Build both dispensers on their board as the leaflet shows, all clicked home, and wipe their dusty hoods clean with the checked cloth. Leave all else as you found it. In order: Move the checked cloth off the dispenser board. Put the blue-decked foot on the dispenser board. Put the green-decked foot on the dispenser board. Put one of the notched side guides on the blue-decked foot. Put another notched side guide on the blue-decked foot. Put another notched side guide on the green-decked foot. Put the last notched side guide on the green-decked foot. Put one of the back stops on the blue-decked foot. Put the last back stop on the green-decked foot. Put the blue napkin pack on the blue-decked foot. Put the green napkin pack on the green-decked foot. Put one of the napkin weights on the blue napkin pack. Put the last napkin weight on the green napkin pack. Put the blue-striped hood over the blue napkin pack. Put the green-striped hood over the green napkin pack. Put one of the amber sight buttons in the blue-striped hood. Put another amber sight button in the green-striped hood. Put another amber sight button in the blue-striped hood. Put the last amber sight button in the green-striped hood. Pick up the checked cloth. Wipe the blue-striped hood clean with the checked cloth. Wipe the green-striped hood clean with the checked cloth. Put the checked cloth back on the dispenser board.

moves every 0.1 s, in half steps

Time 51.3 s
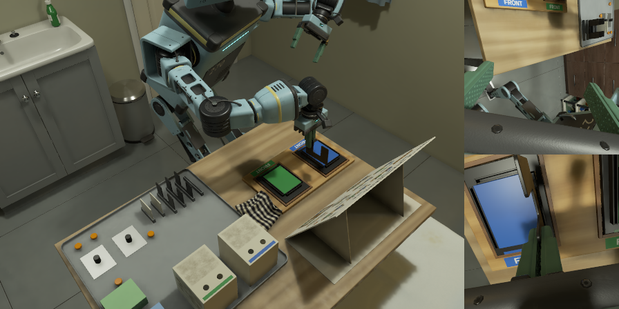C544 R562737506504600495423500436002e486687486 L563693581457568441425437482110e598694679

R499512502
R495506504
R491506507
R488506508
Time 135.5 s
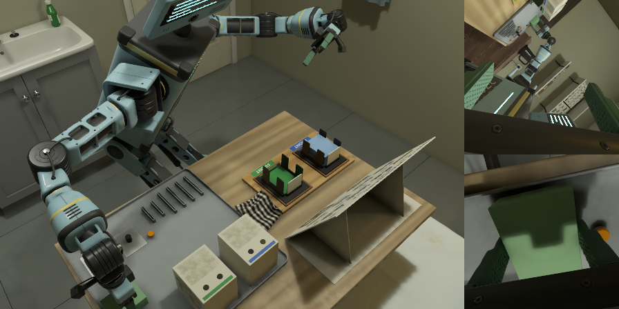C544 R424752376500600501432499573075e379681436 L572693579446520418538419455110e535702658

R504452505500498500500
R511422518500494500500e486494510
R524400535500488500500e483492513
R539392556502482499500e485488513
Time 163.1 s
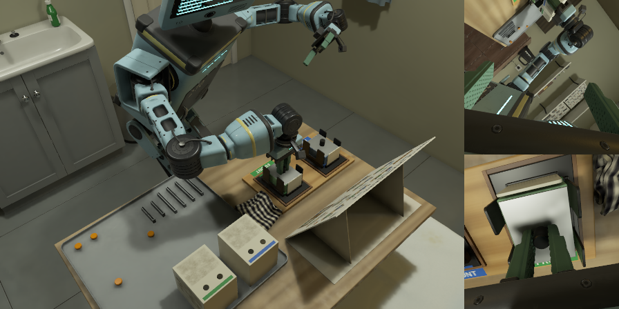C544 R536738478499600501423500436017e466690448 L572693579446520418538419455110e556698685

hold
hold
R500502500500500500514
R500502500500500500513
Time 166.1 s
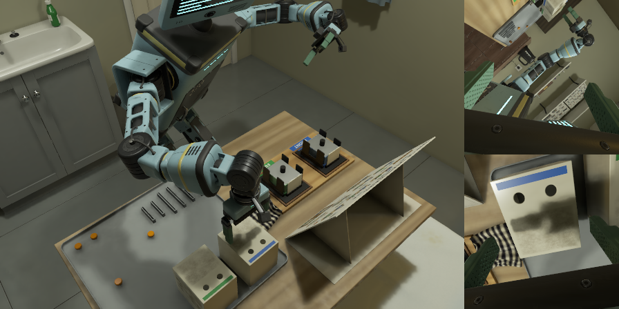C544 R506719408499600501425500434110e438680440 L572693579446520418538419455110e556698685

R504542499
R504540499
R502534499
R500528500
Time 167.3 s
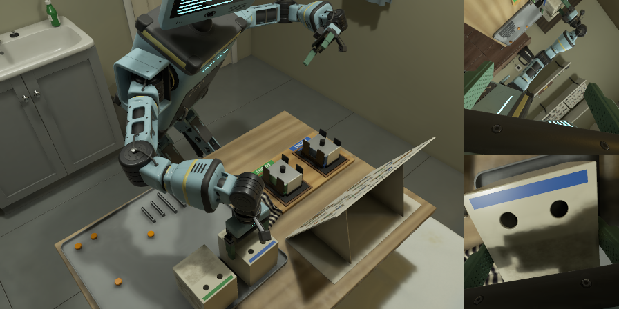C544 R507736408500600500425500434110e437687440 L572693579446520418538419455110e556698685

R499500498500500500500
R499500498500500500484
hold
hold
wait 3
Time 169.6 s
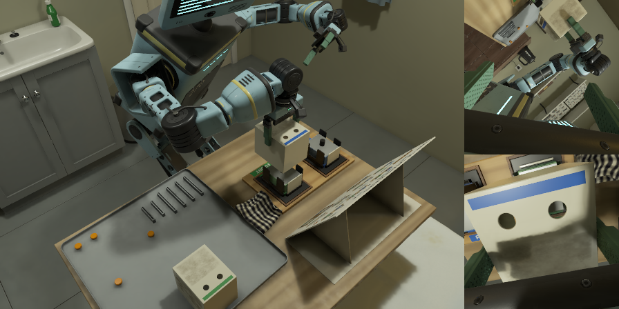C544 R537704485499600500424499436106e471667452 L572693579446520418538419455110e556698685

R613502584
R619502576499502498500
R617506567
R604510558
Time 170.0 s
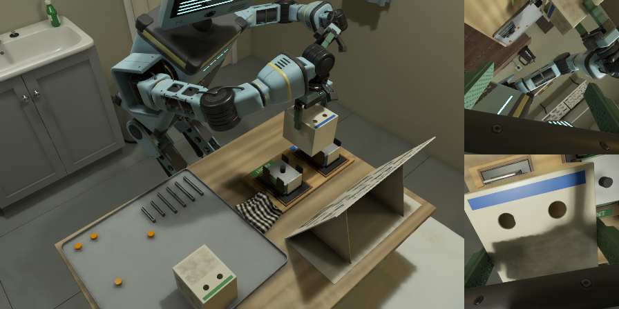C544 R559705501499600500423499436106e493665471 L572693579446520418538419455110e556698685

R576516541
R546520522
R523514506
hold
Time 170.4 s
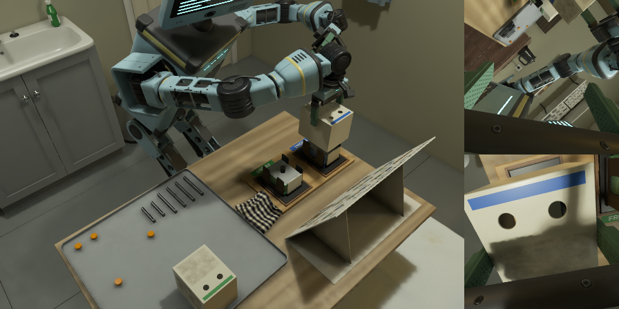C544 R573709509500600500423500436106e502667483 L572693579446520418538419455110e556698685

hold
hold
R500510500
R498520499
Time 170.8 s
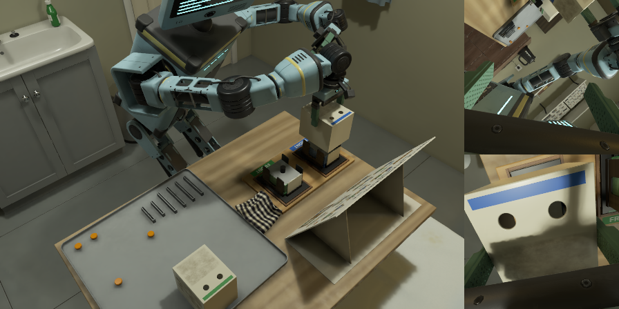C544 R573709509500600500423500436106e502667483 L572693579446520418538419455110e556698685

R498528499
R499532498
R500544500
R500552500
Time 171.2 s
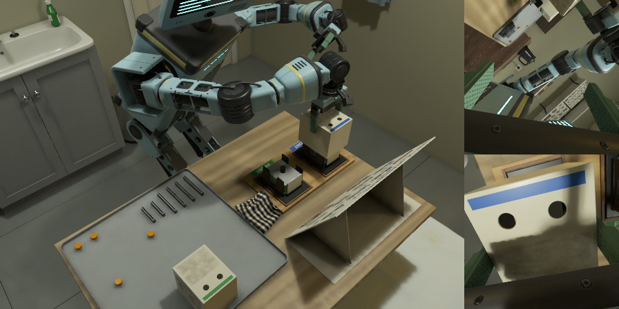C544 R573717508500600500423500436106e502671481 L572693579446520418538419455110e556698685

R502550499
R502544501
R501538502
R500532500
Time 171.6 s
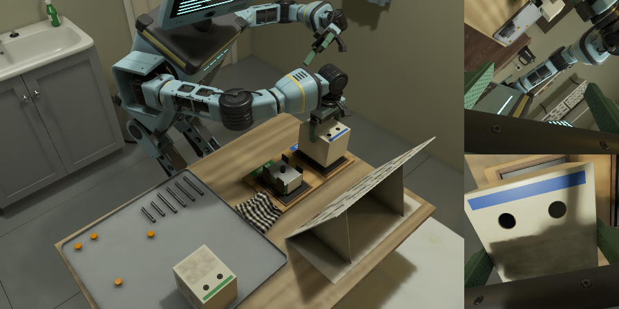C544 R573727509500600500423500436106e502676480 L572693579446520418538419455110e556698685

R499524498
R500516500
R500512500
R501508502
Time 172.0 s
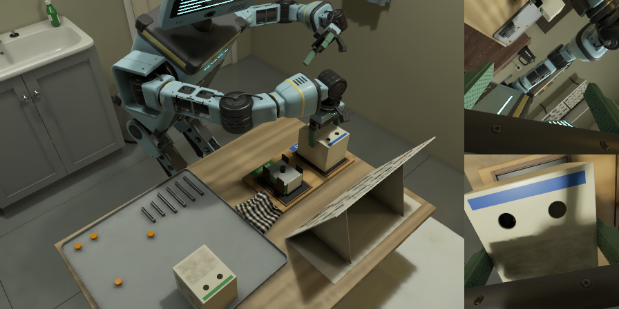C544 R573731508500600500423500436106e502678480 L572693579446520418538419455110e556698685

R500510500
R501512502
R501510502
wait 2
R501500502
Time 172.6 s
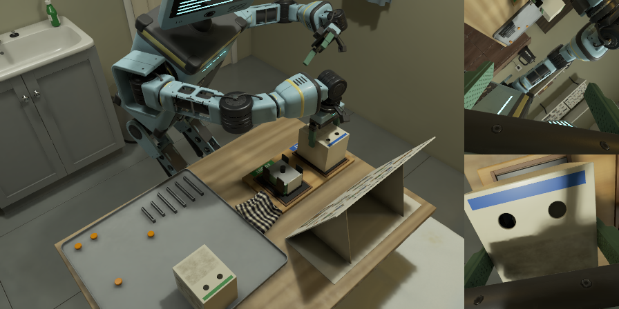C544 R573731508500600500423500436106e502679480 L572693579446520418538419455110e556698685

R501492502
R501490502
hold
hold
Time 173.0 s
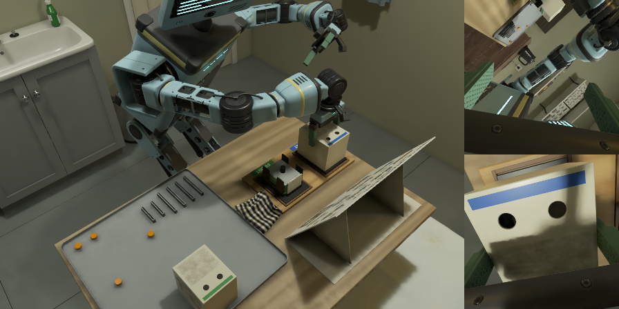C544 R573730509500600500423500436106e502678480 L572693579446520418538419455110e556698685

hold
R500502500
R500508500500500500514
hold
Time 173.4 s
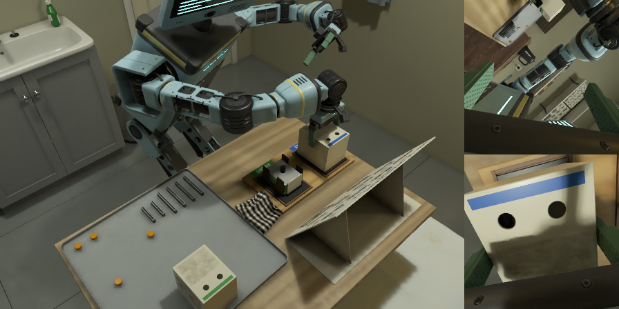C544 R573731509500600500423500436108e502679480 L572693579446520418538419455110e556698685

hold
hold
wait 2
R500480500
R498458499
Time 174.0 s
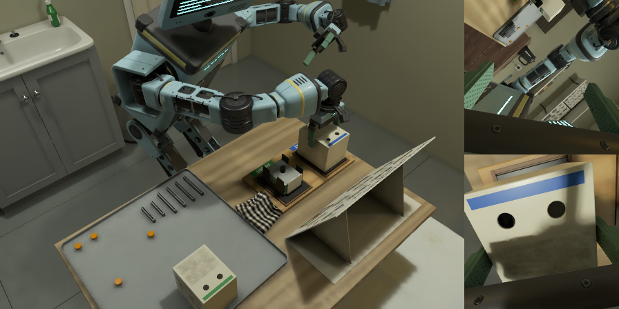C544 R573730508500600500423500436110e502678480 L572693579446520418538419455110e556698685

R495434495
R487426485
R473440464
R454464440
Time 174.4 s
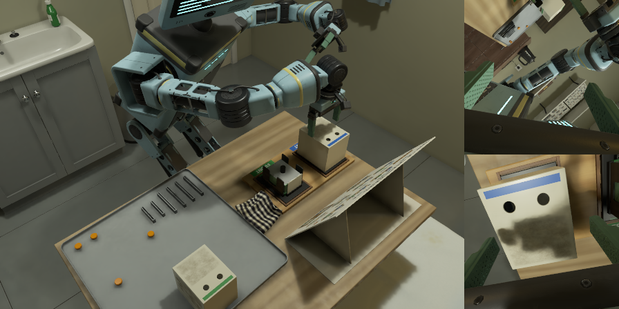C544 R570716505500600500423500436110e499671477 L572693579446520418538419455110e556698685

R437486416
R424494401
R418500394e414500416
R418500394501498502500e408498426
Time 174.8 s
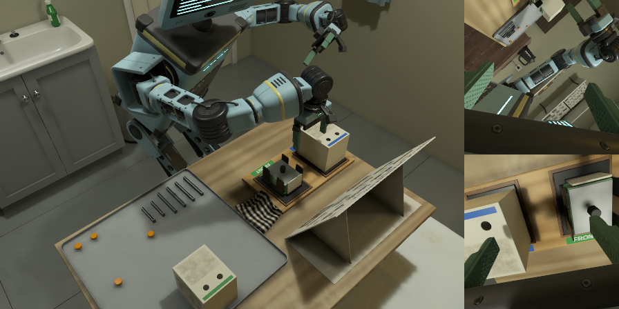C544 R555714485500600500423500436110e483671459 L572693579446520418538419455110e556698685

R418500394
R418502392
R418504392
R418504394
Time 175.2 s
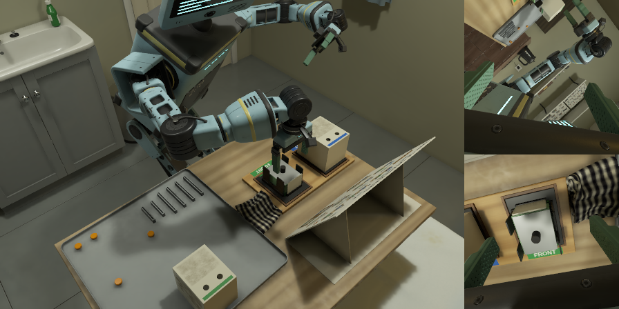C544 R540714465500600500423500436110e463672447 L572693579446520418538419455110e556698685

R418502394500498500500
R420502394
R418502392
R418502394
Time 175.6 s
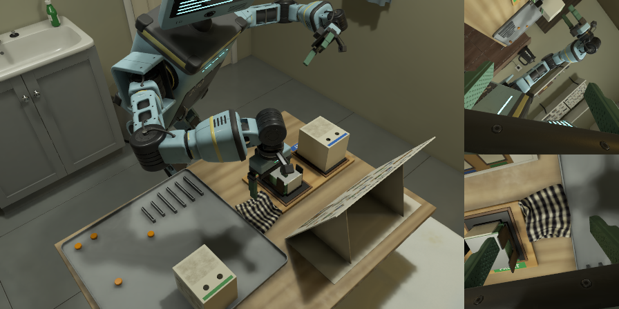C544 R521715439500600500424501435110e445675441 L572693579446520418538419455110e556698685

R418502392e431502491
R418502392e438500495
R418500392500498500500e449502498
R418502394e458504499
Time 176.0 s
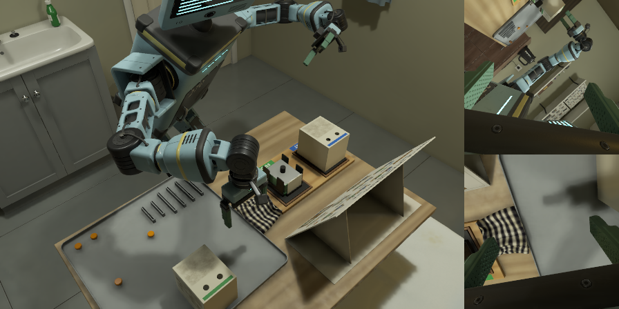C544 R503715416500600501424501434110e431675440 L572693579446520418538419455110e556698685

R418502394e469502500
R418504394e479502500
R424502401e494500500
R431502411e504498499
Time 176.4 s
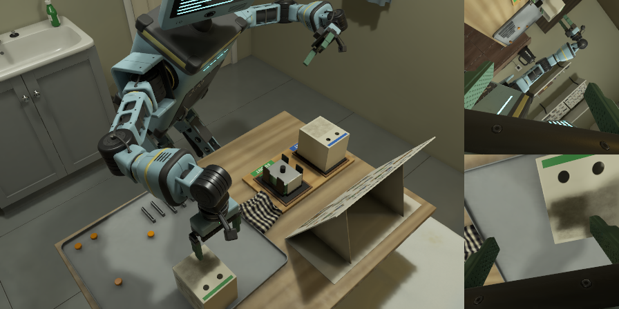C544 R486716393500600501425501434110e426676440 L572693579446520418538419455110e556698685

R450500435e508496500
R467500457e508496500
R488500480e506498500
R498500494e502500499
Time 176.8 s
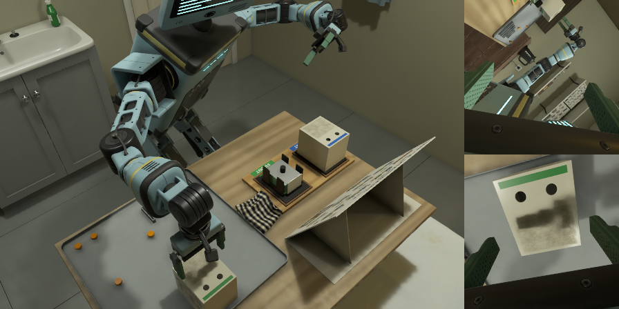C544 R478716383501600501425501434110e428675440 L572693579446520418538419455110e556698685

R502500499499498502500e501500502
Re501500502
R500500500500500500500
R500502500
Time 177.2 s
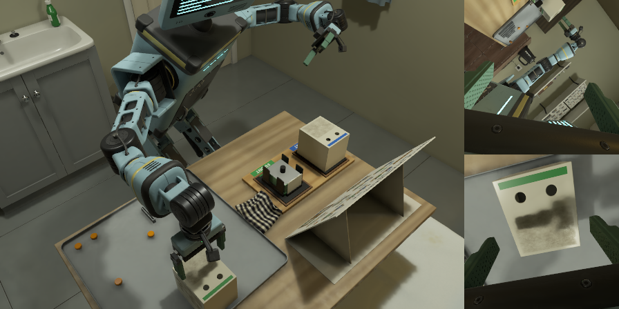C544 R478716383500600501425500434110e428675440 L572693579446520418538419455110e556698685

R502516499
R502534499
R500544500
R499544498
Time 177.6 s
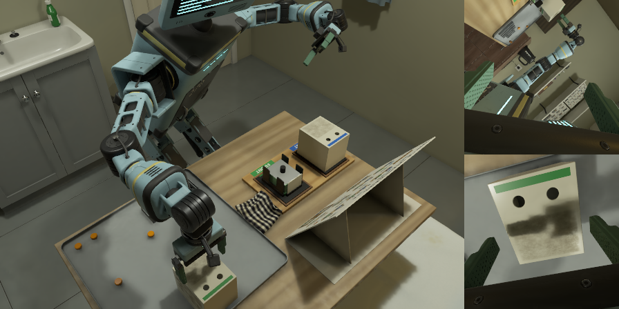C544 R478722383500600501425500434110e427678440 L572693579446520418538419455110e556698685

R500534500
R502526499
R500524500
R500524500
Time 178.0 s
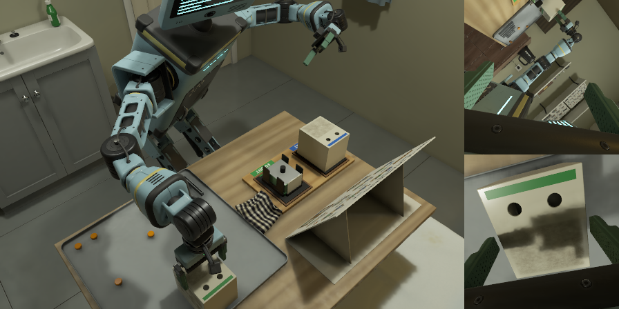C544 R479729383500600501425500434110e427680439 L572693579446520418538419455110e556698685

R500528500
R500530500
R500526500
R500520500
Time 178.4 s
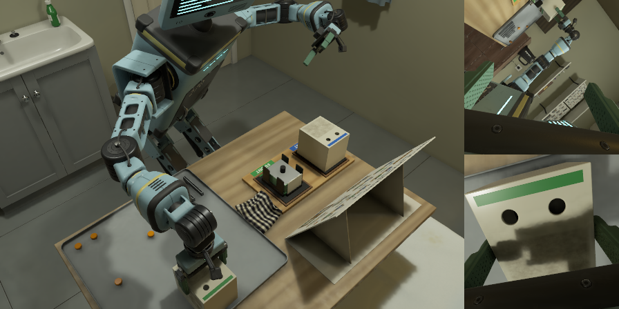C544 R479735383500600501425501434110e426682439 L572693579446520418538419455110e556698685

R500512500
hold
hold
R500500500500500500484
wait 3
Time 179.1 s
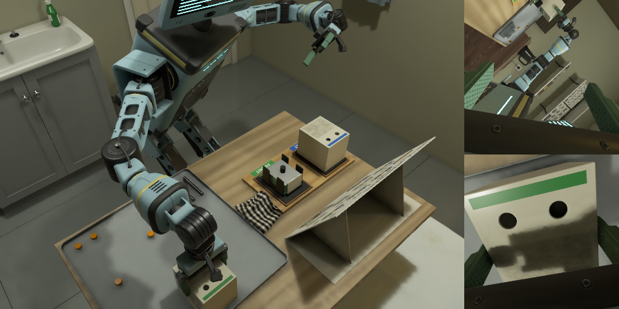C544 R479736383500600501425501434110e426682439 L572693579446520418538419455110e556698685

hold
hold
hold
hold
R503480503
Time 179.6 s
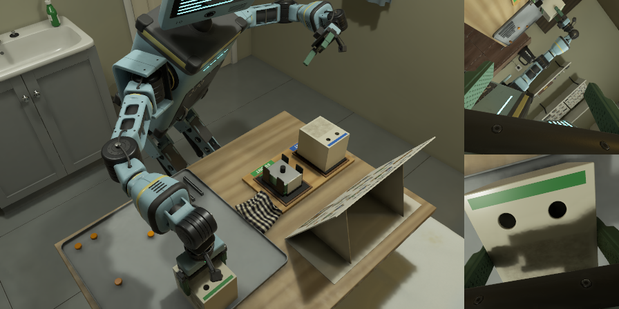C544 R479736383500600501425501434106e426682439 L572693579446520418538419455110e556698685

R508458512
R522444535
R535444559
R553448585500502500500e488482501
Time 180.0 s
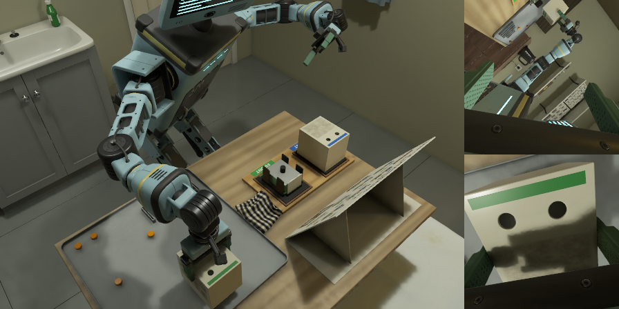C544 R483726390500600500425500434106e424680440 L572693579446520418538419455110e556698685

R567456604e500484500
R571460611e512486499
R571462613e525488499
R571462613e537486498
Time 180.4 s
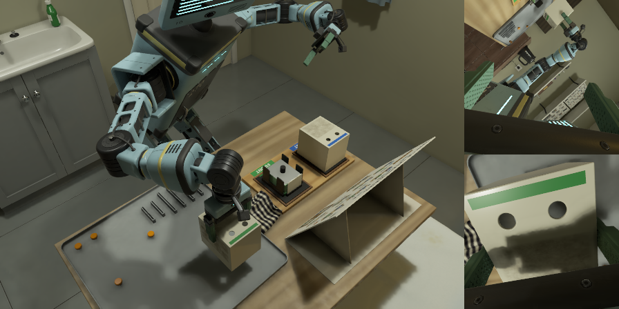C544 R497717413500600500424500435106e426677440 L572693579446520418538419455110e556698685

R574462614e546484501
R574462614502502499500e555480503
R574462614
R572464615
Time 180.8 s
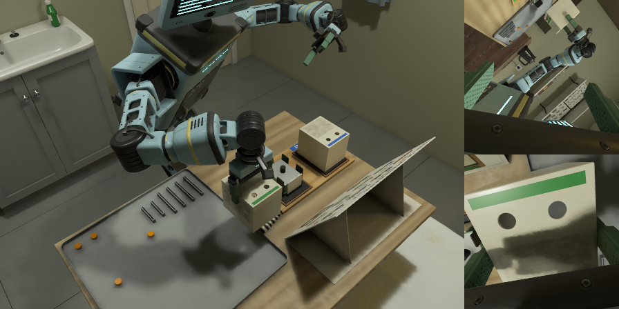C544 R510710434500600500424500436106e437673440 L572693579446520418538419455110e556698685

R573468617
R572480615
R571490613502502499500e584482524
R568500609e583484528
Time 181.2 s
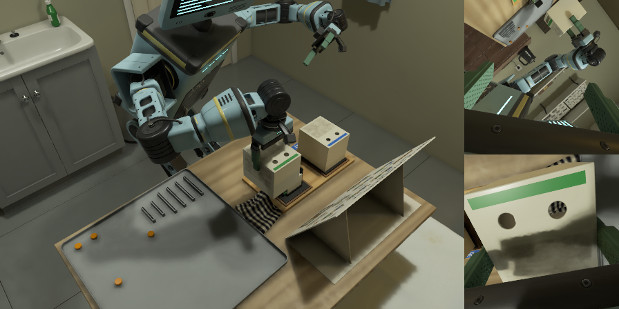C544 R527705461500600500423500436106e454669444 L572693579446520418538419455110e556698685

R561506597e573488529
R544516568500500500500
R526522540
R511516518
